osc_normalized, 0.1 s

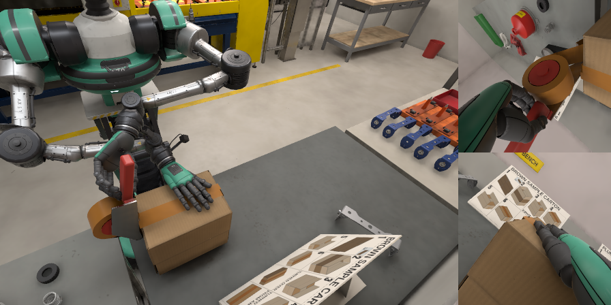R 468 85 130, 45 11 -89, 86 22 47, 29, tips 56 104 74, 27 143 97, 4 153 102, -18 145 98, -40 123 85. L 495 -85 322, 98 7 -21, 1 93 37, 13, tips 25 -41 123, 18 -74 125, 4 -65 125, -12 -61 120, -27 -66 109. Base. Camera 895 -70 796, -60 39 -70, 49 87 7

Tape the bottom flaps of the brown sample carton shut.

[0.000, 0.000, 0.000, 0.000, 0.000, 0.000, 0.41, -0.001, 0.000, 0.006, 0.000, 0.000, 0.000, 0.000, 0.000, 0.000, 0.000, 0.000, 0.000, 0.000, 0.000, 0.000, 0.000, 0.001, 0.013, 0.000, 0.000, 0.000, 1.00, 0.000, 0.000, 0.000, 0.000, 0.000, 0.000, 0.000, 0.000, 0.000, 0.000, 0.000, 0.000, 0.000, 0.000, 0.000, 0.000, 0.000, 0.000]
